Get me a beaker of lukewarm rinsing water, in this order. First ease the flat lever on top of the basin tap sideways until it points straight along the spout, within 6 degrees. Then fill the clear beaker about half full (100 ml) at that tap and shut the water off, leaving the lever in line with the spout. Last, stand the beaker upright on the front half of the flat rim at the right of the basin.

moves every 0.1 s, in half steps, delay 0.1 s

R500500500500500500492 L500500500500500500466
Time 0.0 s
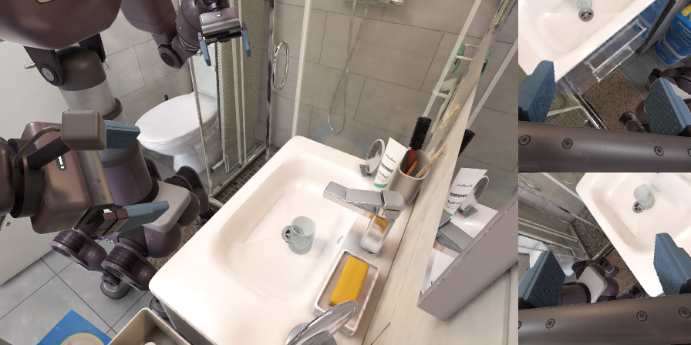C544 R468559313561552560543542420094e378586320 L483572434523567429403518485094e427598514

R503502503497502499500 L499498496497504499500
R509506507494502496500 L499494492495510498500
R521514516488504491500 L498488484490520495500
R532522525483510487500 L496482472485532493500
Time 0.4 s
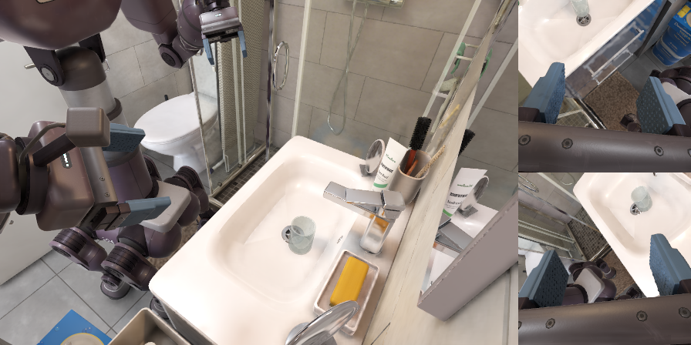C544 R469560314563552557543538418086e377587321 L483571432520564426402519490068e428598514

R542530534476512481500 L494472464480540492500
R549536542470512476500 L494466458476544493500e542494481
R552540545467512471500 L497460455475544500500e550494468
R551542543466512470500 L499456449477544508500e561490455
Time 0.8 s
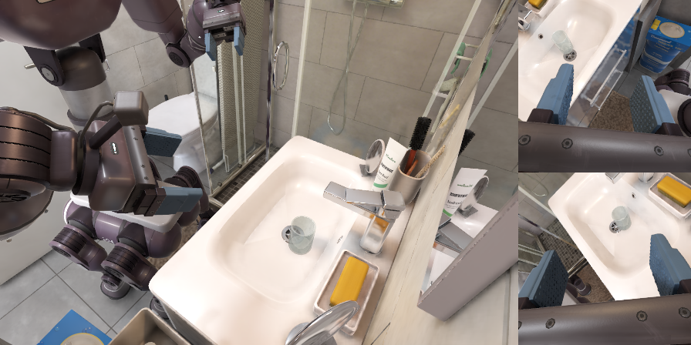C544 R478567322575552542540515410086e377592329 L482565424499551414404524516060e435596513

R548542540463510468500 L504450446481540517500
R545542537463506466500 L508448440487536528500
R542544534462502465500e484524563 L515448433497532539500
R538544531461500463500 L521448427506526547500
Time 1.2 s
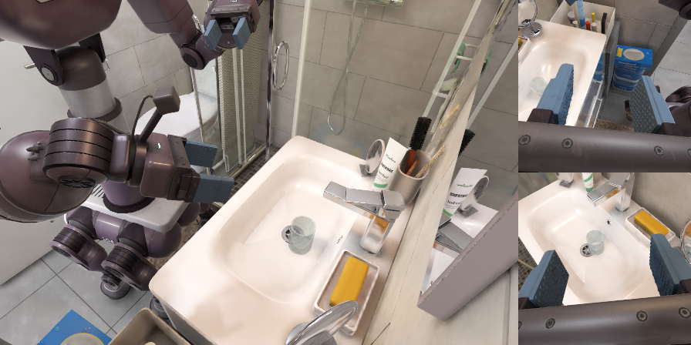C544 R489576331588540524534481408086e375598342 L483554412466537413409513540060e450593501

R535544528465496461500 L530452422519518553500
R530542524467492461500 L539460418531512559500
R524540521471492461500 L547474418540504558500e566444417
R523536522477492464500 L552488424543496550500
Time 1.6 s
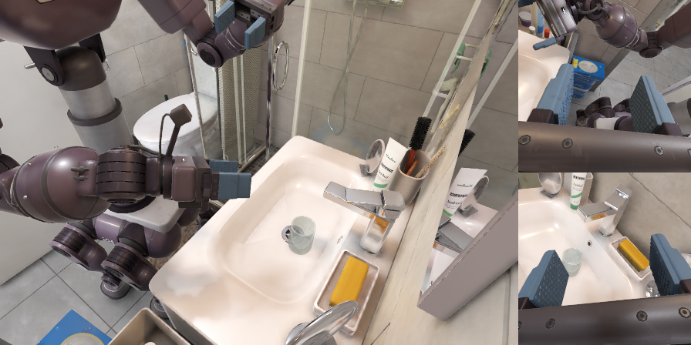C544 R496586337596519520527449418086e371600349 L491545395442530425419468550060e468583483

R522530520489494468500 L555496428546490545500
R526522514515496476500e514498493 L562506423553484543500
R531514508539494484500 L569516418558476539500
R528506501556490491500 L571526420560470532500
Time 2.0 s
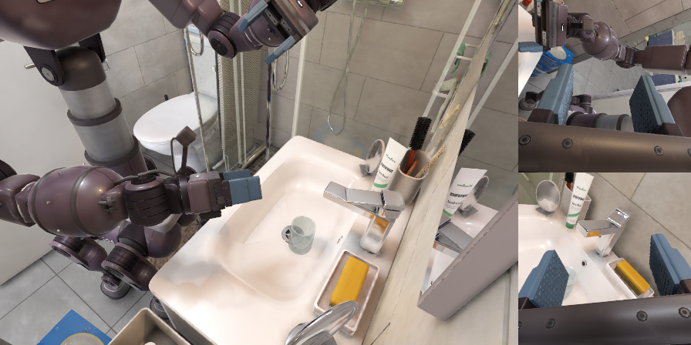C544 R501592341597498524519446418086e370599345 L503544378436535432435428525060e481570468

R521500493563488499500 L573532423562466525500
R519500487566486502500 L571536424559462517500e531420436
R519502483565486505500 L570540427557458512500e519422434
R521500482566484506500 L566544434553456505500
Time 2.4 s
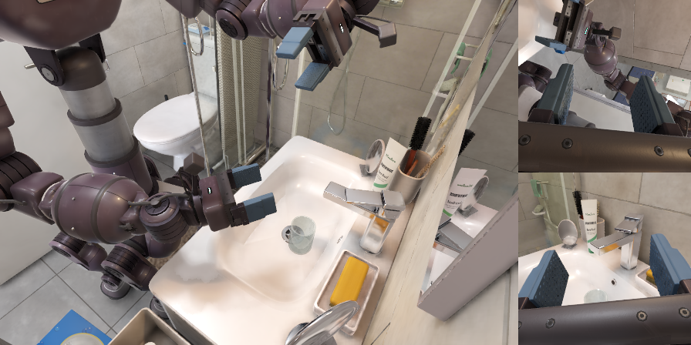C544 R506593339595485528527488404086e378600351 L518551361444552436451417475060e489553455

R521498482562484508500 L560542443546456499500
R518498485553486507500 L553538452540458494500
R512500487542490506500 L544534461533462492500
R510500492531492504500 L531524474523472494500
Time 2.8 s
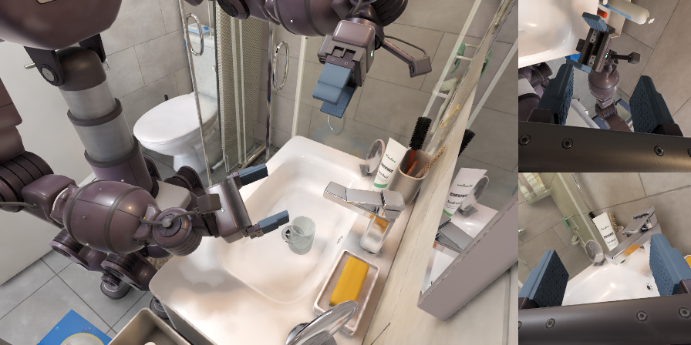C544 R510592335593477530536531412086e385599350 L530559349462572442466431436060e491536442

R507500495518496504500 L521516486513482495500
R504500499507498502500 L511508494
L504504499
R500500500500500500500
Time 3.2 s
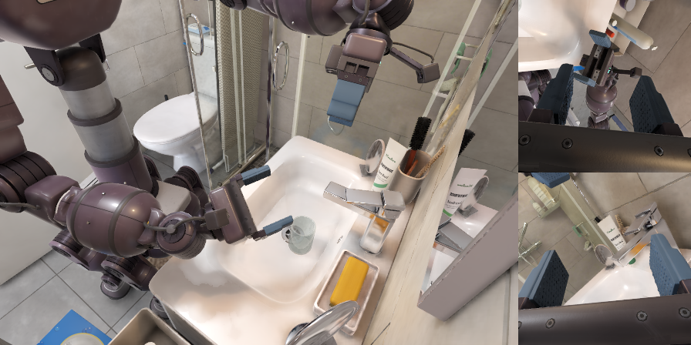C544 R512592334592475530538542418086e387598349 L534562346469578445472437427060e490530436

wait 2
R498498501
Re497508499 Le500508500
Re498514494 L500498500e503512501
Re497520491 Le505516502
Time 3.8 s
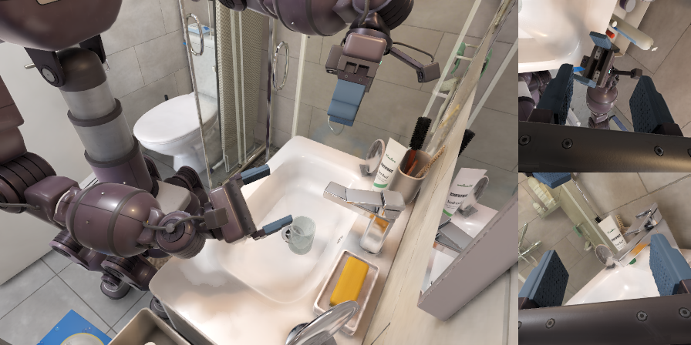C544 R511592334592475530538542417086e386599349 L534562346470578445472437427060e490530436

Re495522487 Le506518504
R500498500e497526484 Le508522504
Re495530480 L500496500e510524503
R502498499e496532478 Le512530504
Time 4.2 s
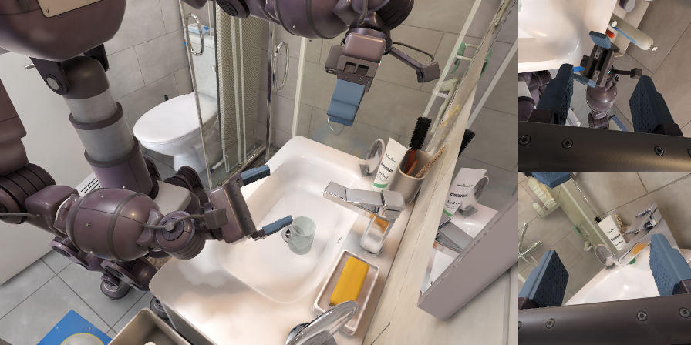C544 R511592334592476530538542417086e385604346 L534561346470578445472437427060e491534436

Re495534474 Le515534505
R500498500e496536470 Le517536505
Re494536466 Le518538504
Re496534463 Le520538503
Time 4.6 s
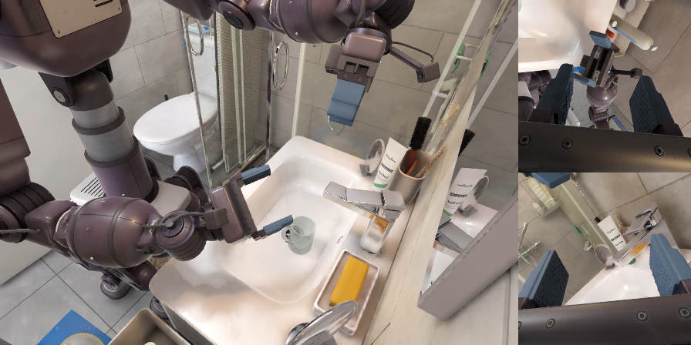C544 R512592334592476530538542417086e385611341 L534561346470578445472437427060e494542437

Re497532461 L500498500e520540503
Re498530458 Le522540503
R499498498e499528454 Le524540502
Re499524449 Le526540501
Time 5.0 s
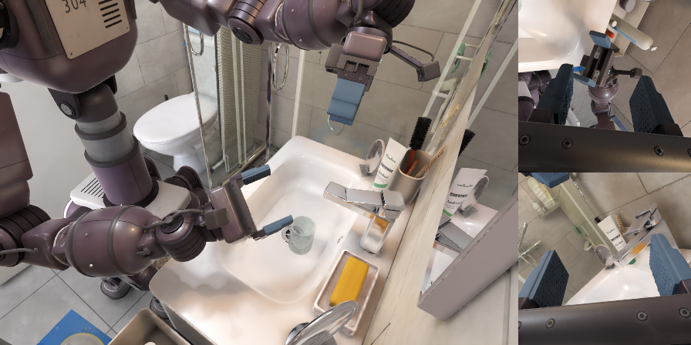C544 R512592334592476530538542417086e384618332 L534561346470578445472437427060e498550438

R500500500e500520451 L499500498e525538500
Re501514455 Le523534500
R498500501e501510460 L498500501e521530499
R498500501e502506463 L498502501e516526498
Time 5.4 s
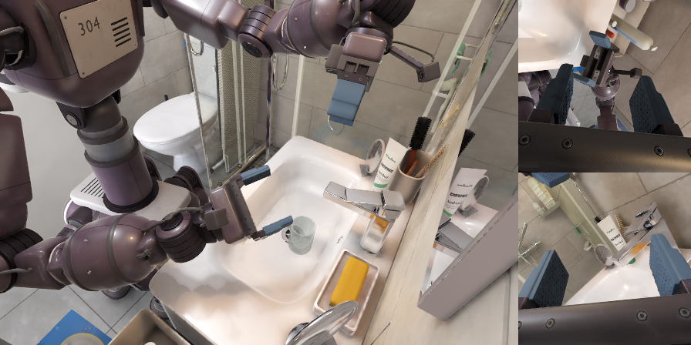C544 R512592334592475530538542417086e384622321 L534561346470578445472438427060e504558438

R500504500e502504470 L500504500e514520497
Re503502478 Le510516499
R500502500
hold
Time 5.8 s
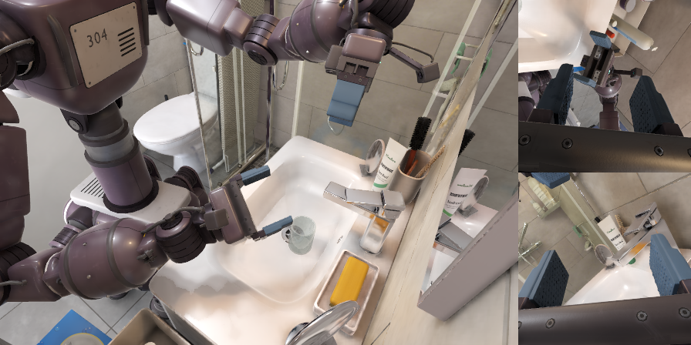C544 R512592334592475530538542417086e384623314 L534561346470578445472437427060e507563438

hold
hold
hold
hold
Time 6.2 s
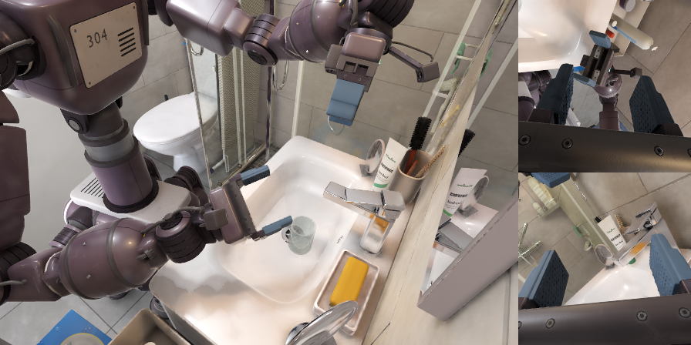C544 R512592334592475530538542417086e384623314 L534561346470578445472437427060e507563438

R506508504499498504500 L501504497502498499500
R513518508499496509500 L503510497505496496500
R526532514495494517500 L507516495510494492500
R535544522493490524500 L511522494514492491500
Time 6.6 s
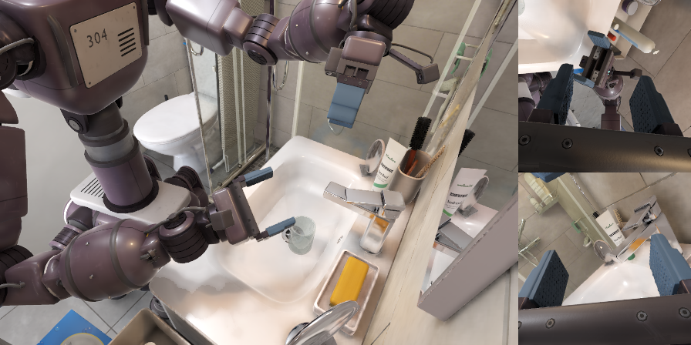C544 R514595335593480532538543418086e385621311 L534563346472580446472440425060e507563438

R541556526491490529500 L512526492517490488500
R539566527490490531500 L514532491520488484500
R531566523488490532500 L516532490519486483500
R523564522486492533500e581378440 L516534490519486483500
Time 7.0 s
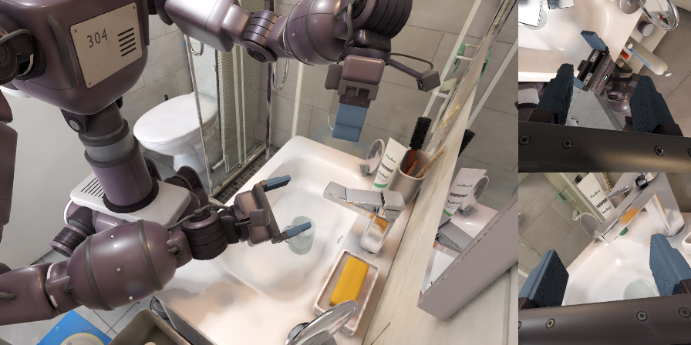C544 R522607341592501539534545417086e397602294 L537568344485588456473453416060e506560436

R515558518481496530500e581380454 L516534492519488483500
R509554514478500529500e577390473 L516534492517488481500
R501548515476502528500e574398489 L515532495516488479500
R493546517473504526500 L515534495518490479500
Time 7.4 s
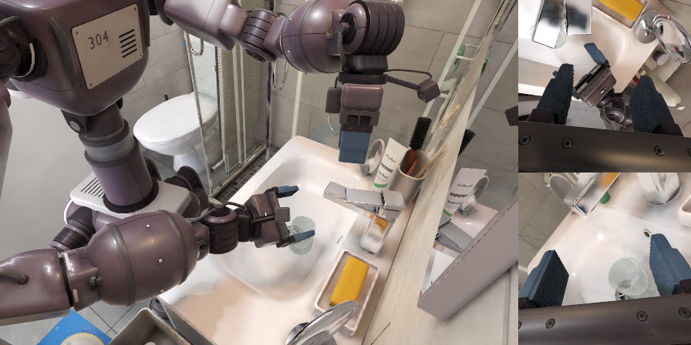C544 R526618345589526538527539412086e413579285 L540576342501595468476469408060e505558432

R491544516472506523500 L517536494517490477500
R488542515469506521500 L519540493517490477500
R486536515469506520500 L520538495517490475500
R484530514469508520500 L518534496515492476500
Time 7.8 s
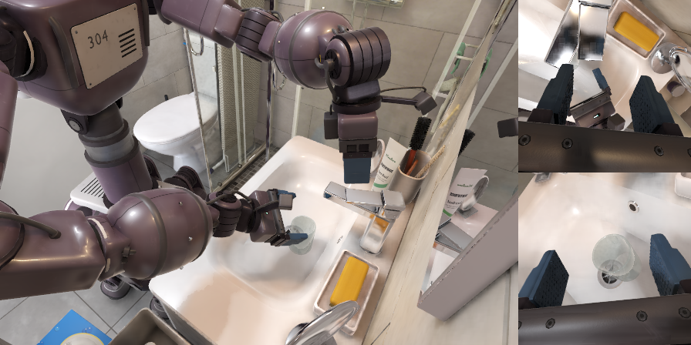C544 R524627348585546526517523404086e429561287 L544584341518597481480485403060e502557428

R483528512471508519500 L516532497514494478500
R487522511474506516500 L514528497510496481500
R489516510481504511500 L510522499507496485500
R492510507486502507500 L506514500505496490500
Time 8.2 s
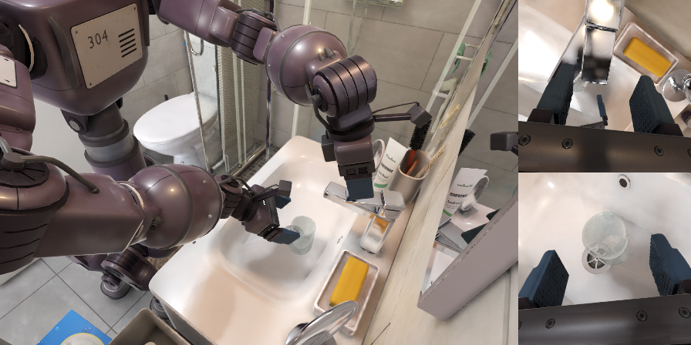C544 R521632350579560511510504401086e441551293 L547591340534594491483497402060e500557424

R495506504 L502506499
L500502500502500499500
hold
R500500500500500500500
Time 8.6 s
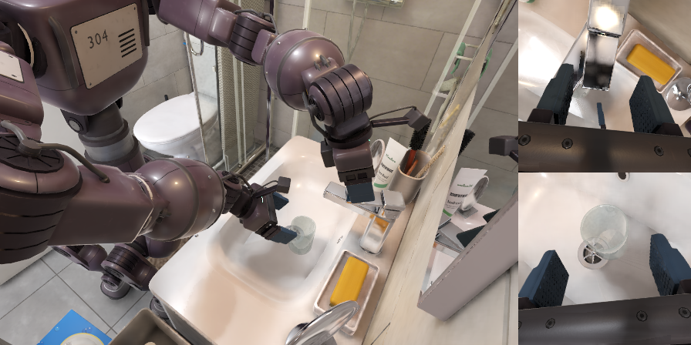C544 R520633351578562508510500400086e444549295 L548592340537593494484500401060e499557423

R502500499500500500497 L500500500500500500497
R507506502498504501500 L502506499
R514512504499508503500 L504512501
R525526504501512504500 L510524505500502500497
R537540504501516504497 L513534506
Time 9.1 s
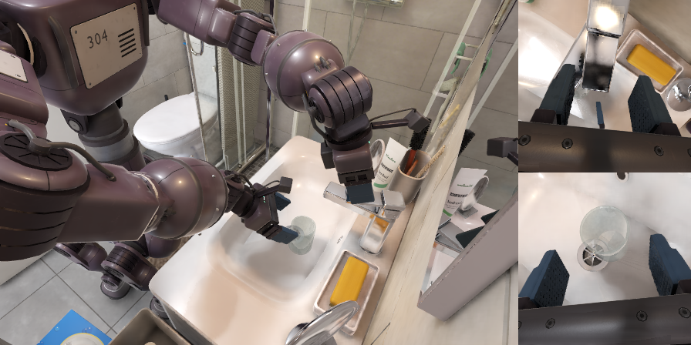C544 R521634351578563505507500400083e446550297 L548593340537593494484500401057e498558423

R539550503499514504500 L512540504500500500497
R535550503499510503497 L509540501
R523544500 L506532500499500498497
R517534500500502500497 L504522499
